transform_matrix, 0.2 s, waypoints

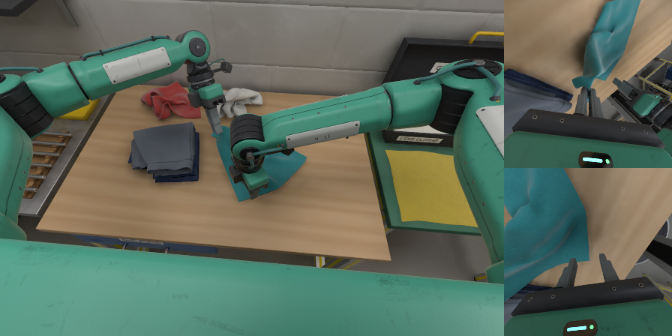R 428 41 872, 0 0 -100, -86 -51 -1, 44. L 572 145 936, -42 -25 -87, -60 -64 48, 5. Base. Head 5 57. Camera 126 7 1441, 54 5 -84, 9 -100 0
right matrix: 0.515 -0.857 0.004 0.428 -0.857 -0.515 0.004 0.041 -0.001 -0.006 -1.000 0.872; gripper: 0.044
left matrix: 0.679 -0.600 -0.423 0.572 -0.724 -0.641 -0.254 0.145 -0.119 0.479 -0.870 0.936; gripper: 0.005
base: 0.000 0.000 0.000
head: 0.086 0.996

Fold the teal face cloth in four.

right matrix: 0.500 -0.866 0.003 0.431 -0.866 -0.500 0.003 0.047 -0.001 -0.005 -1.000 0.868
left matrix: 0.678 -0.601 -0.424 0.572 -0.726 -0.638 -0.256 0.145 -0.117 0.481 -0.869 0.936; gripper: 0.000
